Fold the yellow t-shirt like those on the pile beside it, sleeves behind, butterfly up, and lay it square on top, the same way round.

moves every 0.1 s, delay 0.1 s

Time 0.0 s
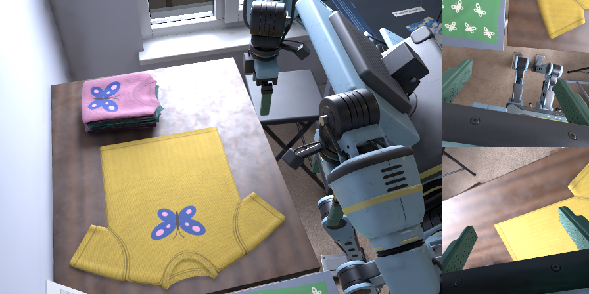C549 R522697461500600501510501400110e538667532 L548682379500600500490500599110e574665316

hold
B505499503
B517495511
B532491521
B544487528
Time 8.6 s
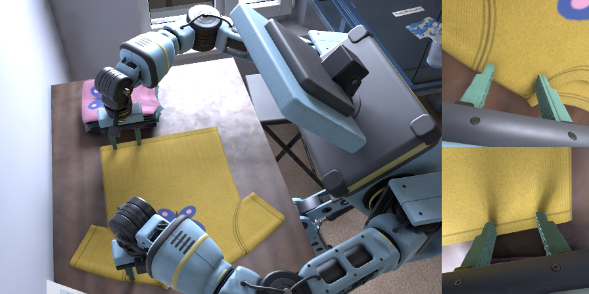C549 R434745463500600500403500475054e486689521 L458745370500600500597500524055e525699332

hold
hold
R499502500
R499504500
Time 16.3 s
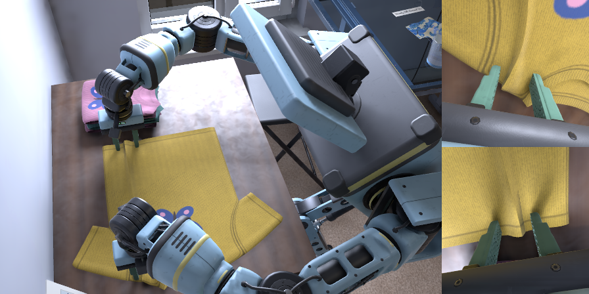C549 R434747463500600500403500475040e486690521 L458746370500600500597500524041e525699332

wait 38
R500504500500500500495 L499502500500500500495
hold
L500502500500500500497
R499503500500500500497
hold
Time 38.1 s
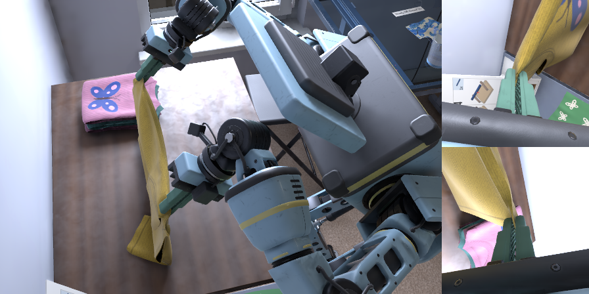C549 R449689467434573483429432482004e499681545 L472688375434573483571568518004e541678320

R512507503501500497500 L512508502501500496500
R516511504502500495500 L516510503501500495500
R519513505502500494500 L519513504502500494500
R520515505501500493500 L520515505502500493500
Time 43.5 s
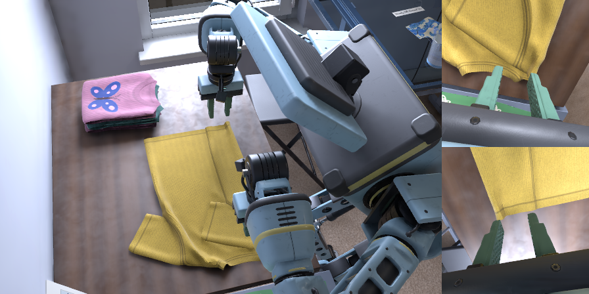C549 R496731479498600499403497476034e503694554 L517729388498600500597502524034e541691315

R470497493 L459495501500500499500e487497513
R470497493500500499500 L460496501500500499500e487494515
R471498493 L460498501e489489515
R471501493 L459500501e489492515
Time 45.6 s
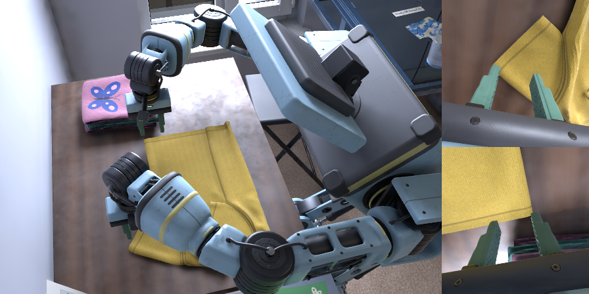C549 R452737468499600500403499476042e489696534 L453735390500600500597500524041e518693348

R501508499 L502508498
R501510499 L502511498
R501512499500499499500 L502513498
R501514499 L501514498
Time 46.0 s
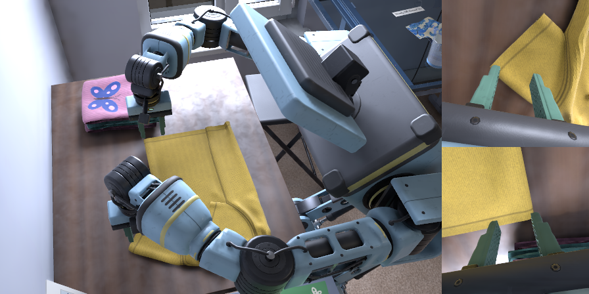C549 R452740468499600500403499476042e489698535 L454739389500600500597500524041e518694346

R501514499 L500514499e501504497
R500512500 L500512500
R500509500 L500508500
R500506500 L500507500
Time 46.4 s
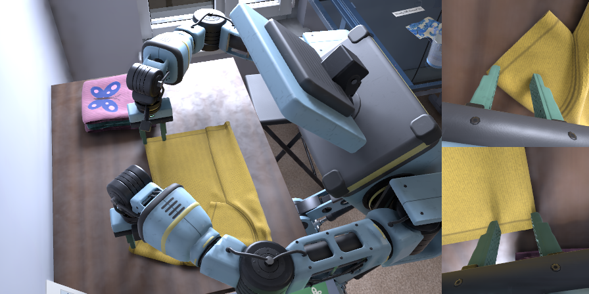C549 R452745468500600500403500475042e489700535 L454744389500600500597500524041e518697345

R500503500
hold
hold
R501501500500500500495 L501502500500501500496
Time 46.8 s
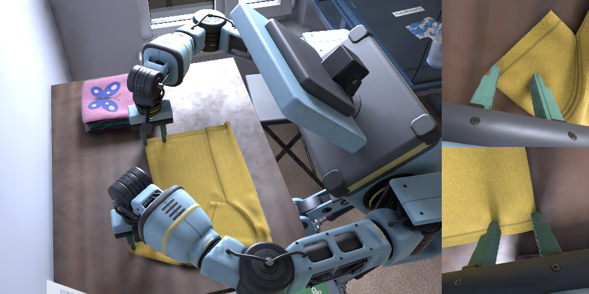C549 R452747468500600500403500475042e489701535 L454746389500600500597500524041e518697345

R502501501500500500490 L501502500500501500490
R502501501 L501502500500500500500
R502501501500500500495 L500502500500500500495
hold
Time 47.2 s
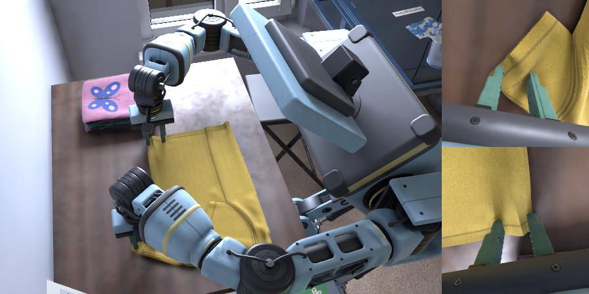C549 R453747468500600500403500475027e490701535 L455746389499600500597500524027e518697344

R502501500500500500494 L501502500500500500494
R502501500
R502501501500501500495 L501502500500500499495
R502501501
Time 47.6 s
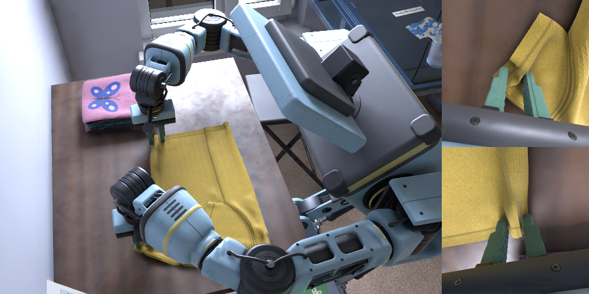C549 R454747468500600500403500475016e490701536 L455746389499600500597501524016e519697344

R502501501500500500495 L500502500500500500494
R502501500 L501502500
R502501500500500500497 L501502500500500500497
R502501500
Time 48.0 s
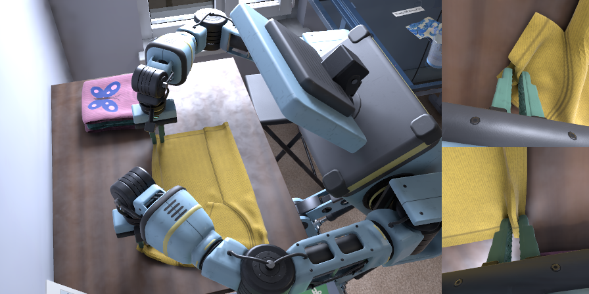C549 R455747468500600500403500476007e490701536 L455746389499600500597501524006e519698344

R502501501 L500502500500500499495
R502501501 L501502500
R502501500
hold
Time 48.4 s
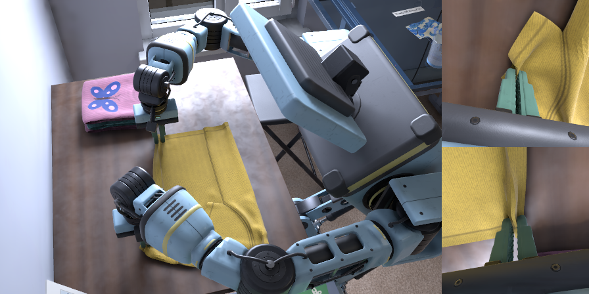C549 R456747469500600500403500476007e490701537 L455746389500600500597500524003e519698344

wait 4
R500500500 L501499500
R500498500 L501494500499499500500
R500496500500500501500 L501487500
R500494500500500502495 L502482501
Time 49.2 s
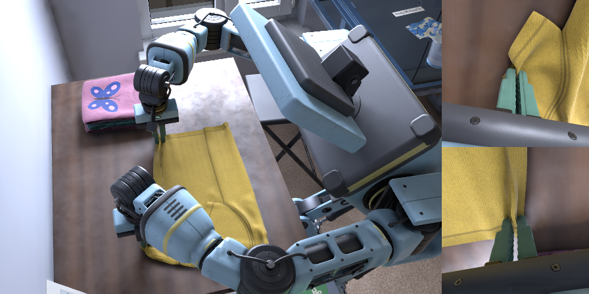C549 R456746468500600500403500476007e490701537 L455745389500600500597500524003e519697344

R500492500500500503500 L504479501
R499491500499500503500 L505478501
R500492500499500503500 L506478501
R500493501499500504500 L509480501499499501500e505487495
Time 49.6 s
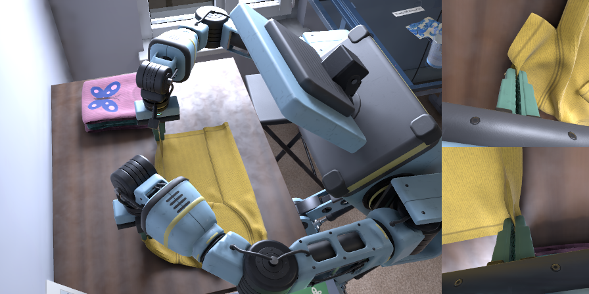C549 R456743468496600499403496476004e491700538 L457736389500600500597501524003e519693344

R501493501499500505500e504494506 L512481502499499503500e507485491
R503493501499500505500 L514481504499500503500
R504494500499500505500 L516482505500500503500
R504497501499500505500 L518487505499500503500
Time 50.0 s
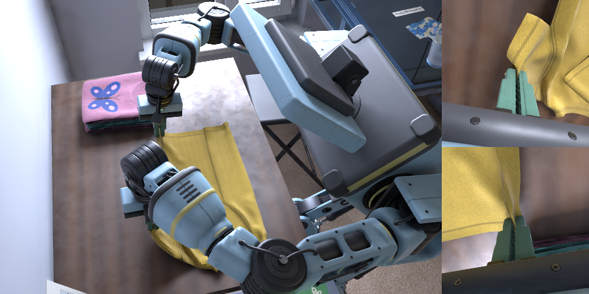C549 R457740469489599498404489476004e492698540 L462727391496600498597504525003e522687341

R504496501498500505500 L519488505499500504500
R505496501498500506500 L520490505499500504500
R505497501499500506500 L521492505499500503500
R505498501499500506500 L522493505499500503500
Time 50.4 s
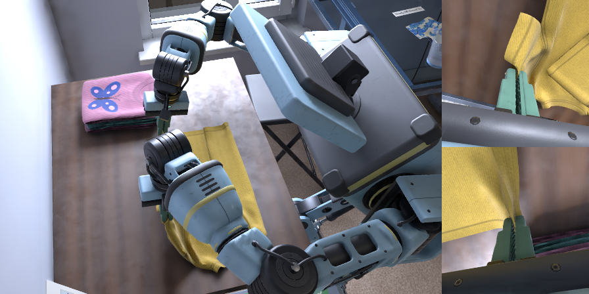C549 R458739469483598496405482476004e494697543 L469722392491600497596510525003e525685337

R505498501498500506500 L522494506500500503500
R505499502498500506500 L522496506500500503500e508494491
R505500501499500506500 L522500506499500504500
R505500501499500506500 L521504505499500504500
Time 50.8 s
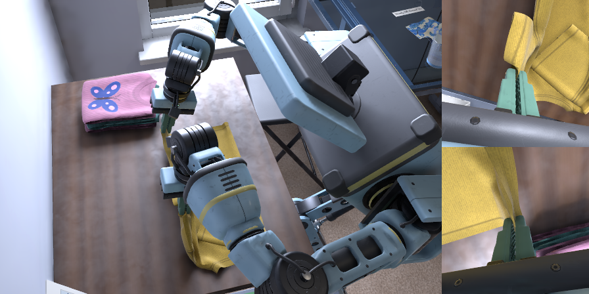C549 R461738470472596493407472476004e496698547 L480719395485599496596515525003e528682333

R504501501498500507500 L521506505499500504500
R505503502498500507500 L521509505499500504500
R505503502499500506500 L520511505499500503500
R504503501499500506500e505499506 L518512505499500503500
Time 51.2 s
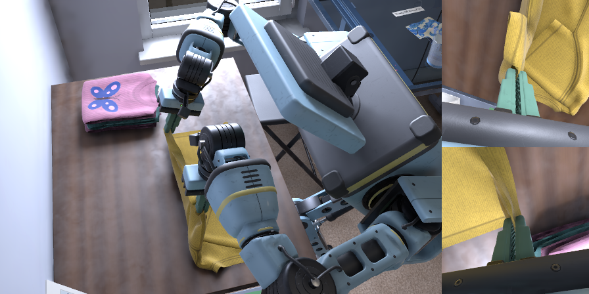C549 R463738470463592491410462477004e499699550 L489722397479598494594522524003e530682330

R503503501499500506500 L517513505499500504500
R503503501498500505500 L516514505499500504500
R503504501498500505500 L514515503499500503500
R503504500499500504500 L511514503500500502500
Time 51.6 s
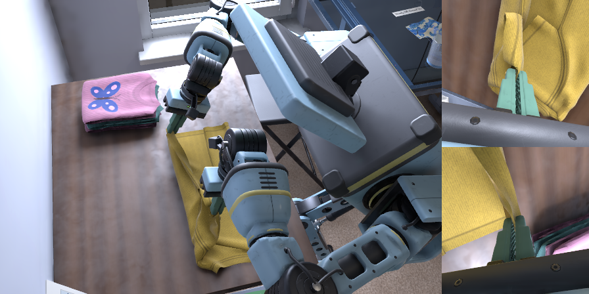C549 R464739471455589489414454478004e501699553 L497728399473596493593528524003e531683328

R502503500499500503500 L508511502500500502500
R501502500499500503500 L505508501
L502504501e501497499
L501502500e501497500
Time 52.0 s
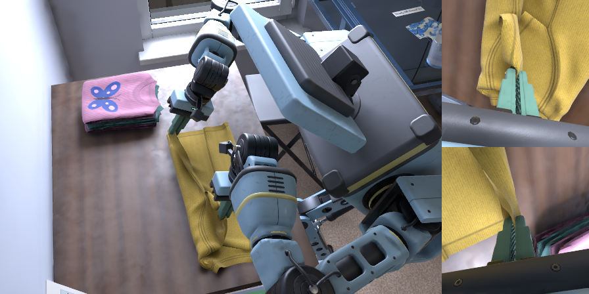C549 R465741471451586487417449479004e502701554 L501733400470595492592531524003e530685328

L500500500
hold
hold
hold
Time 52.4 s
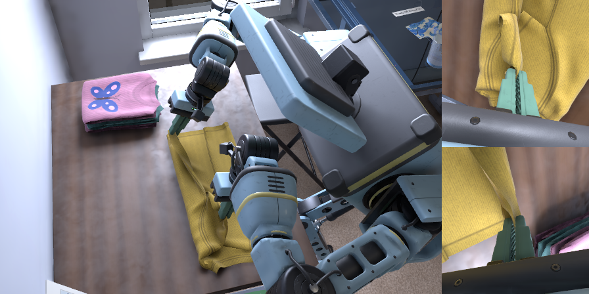C549 R465741471450586487417449479004e502701554 L501733400471595492592530524003e531685328

R500501500 L502501500500500501500
R501501501500500501500 L503503501
R502502501500500503500 L505505501499501502500
R503502501499500503500 L506506502499501503500
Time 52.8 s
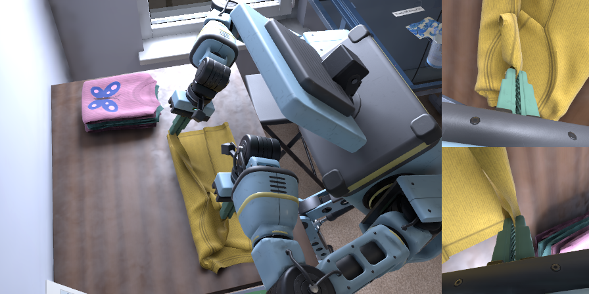C549 R466741471450586487417448479004e502701554 L502734400470595492592531524003e531685328

R504503501499500503500 L507508502
R503503501499500504500 L507509502500500501500
R503503501 L506510502500500501500
R503503501500501502500 L505509501
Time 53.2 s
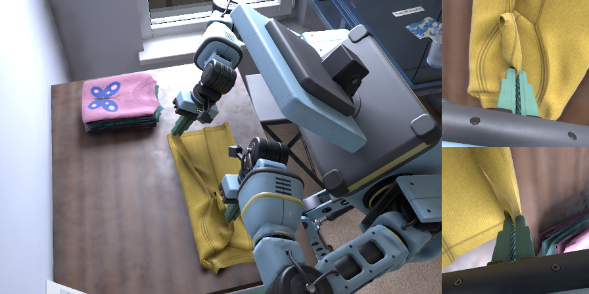C549 R467742471446583486420444480004e503702556 L504737401467594492591534523003e530686328

R502503500500500502500 L504507501
R501502500500500502500 L502505500
L501503500
hold
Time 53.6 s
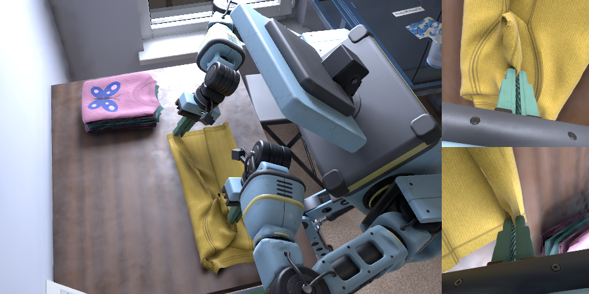C549 R468743472443581486421442480004e503703556 L506740402466594492591535523003e529688329

hold
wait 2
R502499500500500500515 L502499501500500500515
R504498501500500500529 L504498501500500500529
R505497501 L505497501
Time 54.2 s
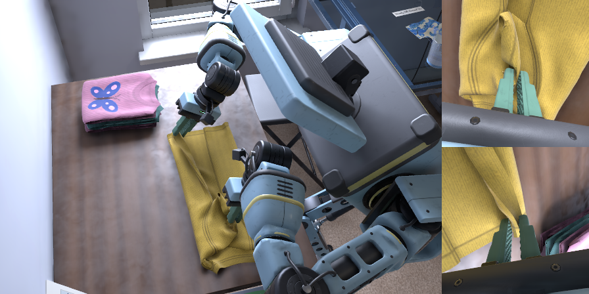C549 R468743472443581486421442480019e503703556 L507740402467594492591534523014e529688329

R505497501500500500510 L505496501500500500515
R504497501 L504496501
R503495501 L503495501
R504490501 L503490501
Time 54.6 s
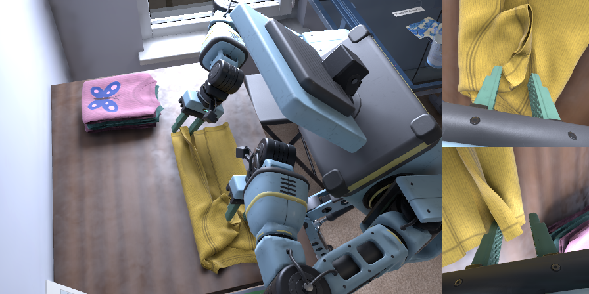C549 R470742472443581487421442480036e504702557 L509739402467594492591535523036e529686329

R504485501 L504484501
R504478501 L504478501
R503474501 L502474501
R501472500 L501472501e506482501
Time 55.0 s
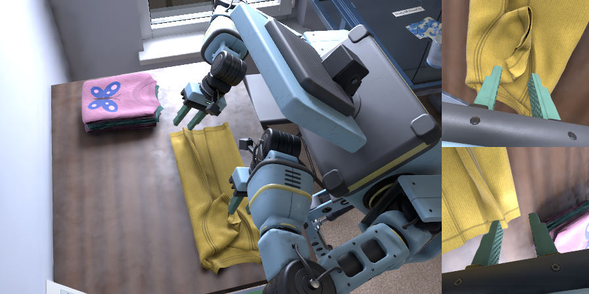C549 R472734473443581486421442480036e504699557 L510731403467594492591535523036e530683329

R500474500e501485498 L501474500e507482501
R500483500 L500483500
hold
hold
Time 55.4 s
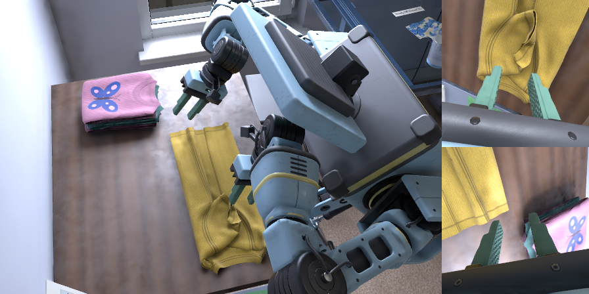C549 R472725473443581486421442480036e504694556 L510722403466594492591535523036e533676330

hold
hold
B499497504
B499491510
B498484517
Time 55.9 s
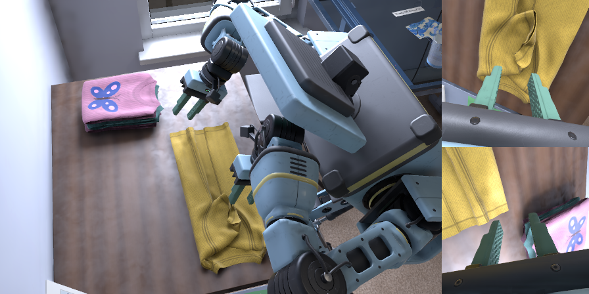C549 R472725473443581487421442480036e504694556 L510722403467594492591535523036e533676330

B498477523
B497472528
B497469533
B497467535
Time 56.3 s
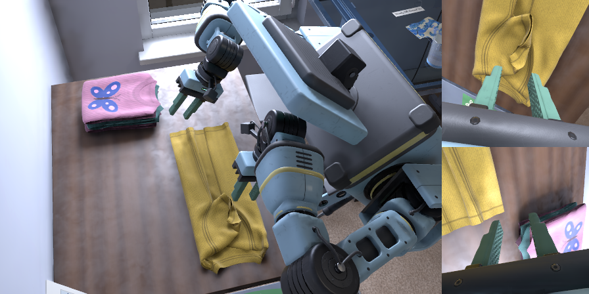C549 R469725473444581483423442475036e495694558 L512722406467594489589534529036e539676335

B498466536
B498467536
B497469534
B497472530
